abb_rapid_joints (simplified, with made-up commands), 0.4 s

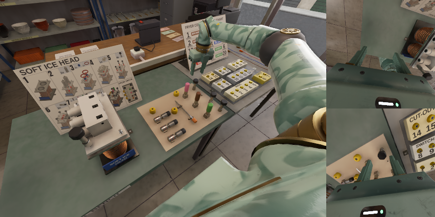R joints 100 59 -99 59 -116 100 -17, 549 -524 125, 0 1 -100, -25 -97 -1, 50. L joints 122 56 -98 107 -115 117 13, 467 276 270, 2 0 -100, 1 -100 0, 75. Torso joints 294. Base. Camera 149 -42 519, 54 -35 -76, -54 -84 0
T_ROB_R: MoveAbsJ [100.0,59.0,-98.9,59.0,-116.0,100.2,-16.8], v10, fine, tool0;
T_ROB_R: g_MoveTo 49.8;
T_ROB_L: MoveAbsJ [121.6,55.6,-98.2,107.4,-115.1,117.4,12.8], v10, fine, tool0;
T_ROB_L: g_MoveTo 74.6;
Set_torso [293.8];
Set_base [0.0,0.0,0.0];

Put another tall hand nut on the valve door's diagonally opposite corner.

T_ROB_R: MoveAbsJ [95.1,59.6,-97.5,59.6,-114.6,94.6,-14.1], v100, fine, tool0;
Set_base [0.1,0.1,0.0];
